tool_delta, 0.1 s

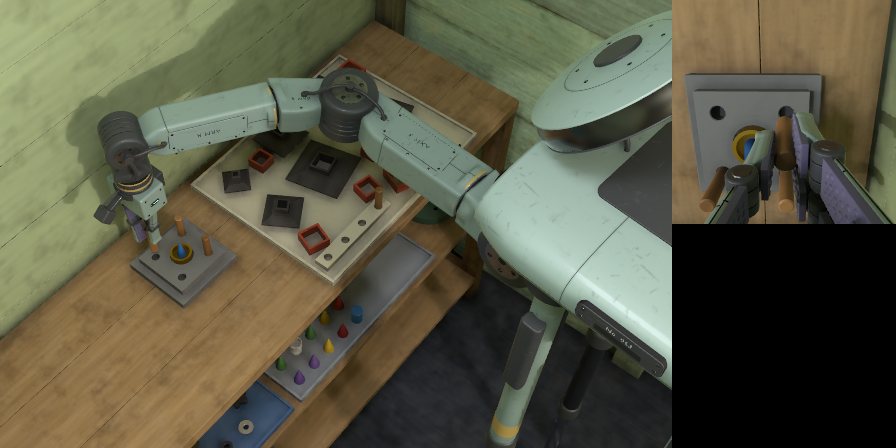R -338 1388 985, 1 100 0, -77 1 64, 11. Base. Camera 2247, -1 81 58, 100 1 0

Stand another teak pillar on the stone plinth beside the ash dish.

R501502511499500500489 B500500500
